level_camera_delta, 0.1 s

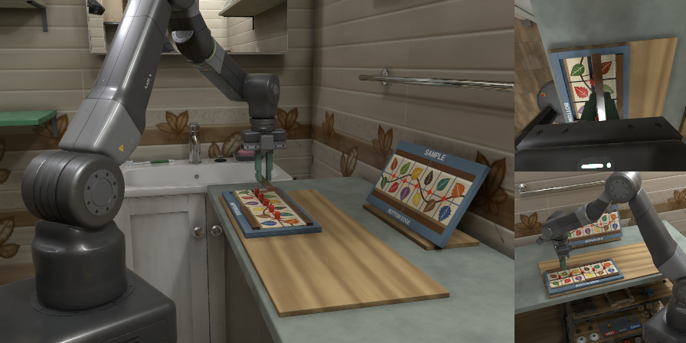R 15 286 1221, 0 100 0, 98 0 21, 14. Base. Camera 1215, 0 22 98, 100 1 0

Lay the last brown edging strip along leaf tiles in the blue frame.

R448507486500500501496 B500500500
